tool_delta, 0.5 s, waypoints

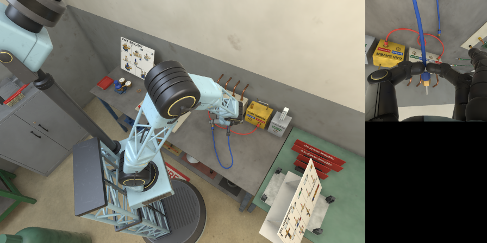R 111 1028 643, -1 91 42, -97 -11 23, 1, tips 0 -15 158, 30 95 176, 0 10 161, -30 101 174. Base. Camera 1344, -13 84 53, 99 15 0

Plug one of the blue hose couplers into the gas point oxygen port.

R508472575482513456499t500520486i500500500m500467474r500507496 B500500500
